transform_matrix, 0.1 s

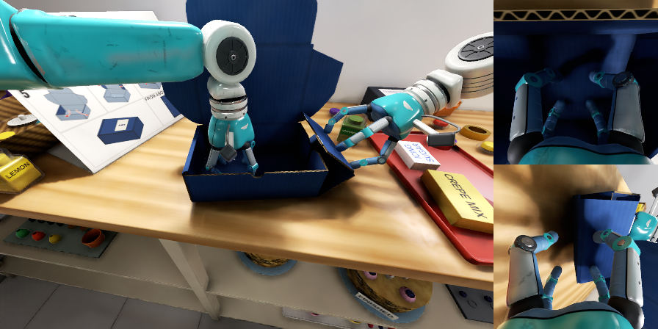R 455 -193 62, -4 75 -66, 68 50 53, 71, tips 0 -42 123, 42 0 123, 0 42 123, -42 0 123. L 442 28 14, 0 0 -100, -74 68 0, 55, tips 0 35 122, 34 0 122, 0 -33 121, -33 0 121. Base. Head 0 41. Camera 158 0 273, 75 0 -66, 0 -100 0
right matrix: -0.731 0.681 -0.036 0.455 0.431 0.503 0.749 -0.193 0.528 0.532 -0.662 0.062; gripper: 0.071; thumb: 0.000 -0.042 0.123; index: 0.042 0.000 0.123; middle: 0.000 0.042 0.123; ring: -0.042 0.000 0.123
left matrix: -0.676 -0.737 -0.001 0.442 -0.737 0.676 -0.004 0.028 0.004 -0.002 -1.000 0.014; gripper: 0.055; thumb: 0.000 0.035 0.122; index: 0.034 0.000 0.122; middle: 0.000 -0.033 0.121; ring: -0.033 0.000 0.121
base: 0.000 0.000 0.000
head: 0.000 0.719

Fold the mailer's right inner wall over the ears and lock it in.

right matrix: -0.726 0.686 -0.042 0.458 0.417 0.489 0.766 -0.185 0.546 0.539 -0.641 0.062; gripper: 0.070; index: 0.041 0.000 0.123; middle: 0.000 0.041 0.123
left matrix: -0.673 -0.739 -0.001 0.442 -0.739 0.673 -0.003 0.031 0.003 -0.001 -1.000 -0.003; gripper: 0.060; thumb: 0.000 0.036 0.123; index: 0.036 0.000 0.123; middle: 0.000 -0.036 0.123; ring: -0.036 0.000 0.123
